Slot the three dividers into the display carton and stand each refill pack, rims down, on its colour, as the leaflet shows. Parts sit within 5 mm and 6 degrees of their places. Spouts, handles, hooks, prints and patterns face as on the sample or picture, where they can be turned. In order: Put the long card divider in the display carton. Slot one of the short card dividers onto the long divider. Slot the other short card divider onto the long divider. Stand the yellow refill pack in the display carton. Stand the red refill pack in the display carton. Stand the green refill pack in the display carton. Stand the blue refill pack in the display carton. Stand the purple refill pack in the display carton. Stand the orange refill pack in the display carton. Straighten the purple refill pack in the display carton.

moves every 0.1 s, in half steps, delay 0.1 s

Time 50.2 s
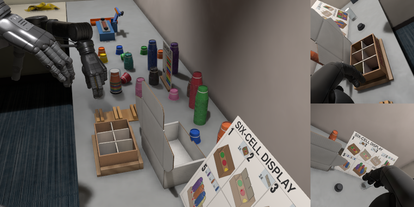C532 R440576402500600500600500494096t515488623i521606624m504606625r487607622l472604602e385572344 L439646515500600500445500583066t515494625i524413625m507413625r490460566l478461560e369608585

L451474621500476500500
L459474626501476502500
L469474626501476502500
L478476630501474502500
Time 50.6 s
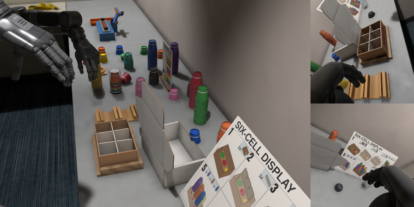C532 R439576402500600500600500494096t515488623i521606624m504606625r487607622l472604602e385572344 L431641540500600500431500573066t515494625i524413625m507413625r490460566l478461560e347601591

L487476629500476500500
L496476632500476500500
L504474632502476499500e472498502
L508478620503476501500e490502499
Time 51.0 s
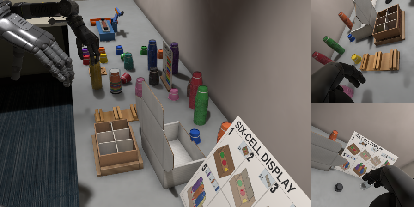C532 R439576402500600500600500494096t515488623i521606624m504606625r487607622l472604602e385572344 L430637566500600500420500560066t515494625i524413625m507413625r490460566l478461560e336598591

L507480604503480501500
L504486579501484502500
L504488553500490500500
L503492529502494499500
